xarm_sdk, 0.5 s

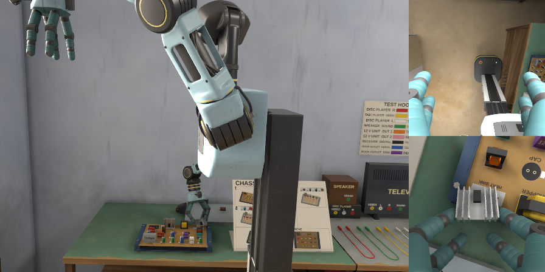R 98 -531 53, -16 33 -93, 96 28 -7, 45, tips 18 -30 131, 19 31 131, -19 20 130, -19 -20 130. L 460 180 750, 0 0 -100, 0 -100 0, 112, tips 19 66 131, 19 -66 131, -19 -66 131, -19 66 131. Base. Camera 156 962 702, -5 -98 -17, -100 4 3
right.set_servo_cartesian([98.0, -530.9, 53.2, -175.8, -20.9, 104.7])
right.set_gripper_position(346)
right.move_thumb(18.3, -30.2, 131.0)
right.move_index(18.6, 31.4, 131.2)
right.move_middle(-18.6, 20.2, 129.6)
right.move_ring(-18.6, -19.9, 129.7)
left.set_servo_cartesian([459.7, 180.4, 749.9, -179.9, 0.1, 0.1])
left.set_gripper_position(850)
left.move_thumb(18.6, 66.1, 131.0)
left.move_index(18.6, -66.1, 131.0)
left.move_middle(-18.6, -66.1, 131.0)
left.move_ring(-18.6, 66.1, 131.0)
base.move(0.0, 0.0, 0.0)

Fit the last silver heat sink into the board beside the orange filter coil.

right.set_servo_cartesian([97.1, -536.8, 77.4, -175.7, 1.8, 98.2])
right.set_gripper_position(235)
right.move_thumb(18.3, -27.2, 131.0)
right.move_index(18.6, 26.8, 131.3)
right.move_middle(-18.6, 26.0, 130.7)
right.move_ring(-18.6, -25.7, 130.8)
left.set_servo_cartesian([460.1, 180.3, 749.8, -180.0, 0.1, 0.1])
base.move(-0.2, -0.1, 0.0)
